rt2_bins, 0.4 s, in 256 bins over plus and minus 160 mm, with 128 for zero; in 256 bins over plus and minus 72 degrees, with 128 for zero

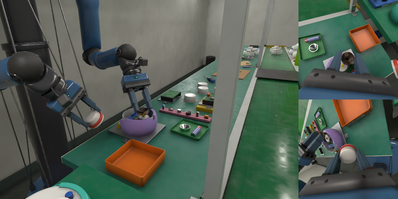R 351 -96 123, 20 58 -79, -16 -78 -61, 49. L 456 51 119, 54 -35 -77, -56 -83 -1, 39. Base. Camera 798 -455 383, -49 79 -36, 85 52 -2

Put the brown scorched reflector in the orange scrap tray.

0 128 128 128 128 128 128 144 167 64 118 130 127 113 156 128 128 128
